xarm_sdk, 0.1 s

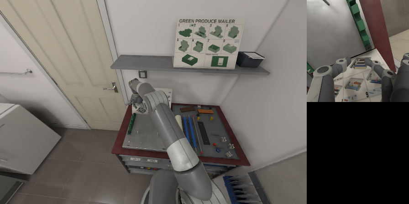R 687 380 150, 1 1 -100, 44 90 1, 38, tips 0 -32 176, 30 124 157, 0 30 178, -30 125 157. Base. Camera 22 165 891, 72 7 -69, 10 -99 0
arm.set_servo_cartesian([686.7, 379.7, 150.2, 179.5, 0.1, 154.2])
arm.set_gripper_position(214)
arm.move_thumb(0.0, -31.9, 175.7)
arm.move_index(30.3, 124.4, 157.3)
arm.move_middle(0.0, 29.7, 178.2)
arm.move_ring(-30.3, 124.9, 156.8)
base.move(0.0, 0.0, 0.0)

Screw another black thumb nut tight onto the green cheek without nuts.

arm.set_servo_cartesian([675.3, 329.8, 162.2, 179.9, -0.1, 154.2])
arm.set_gripper_position(215)
arm.move_thumb(0.0, -32.0, 175.6)
arm.move_index(30.3, 123.9, 157.5)
arm.move_middle(0.0, 29.2, 178.1)
arm.move_ring(-30.3, 124.3, 157.2)
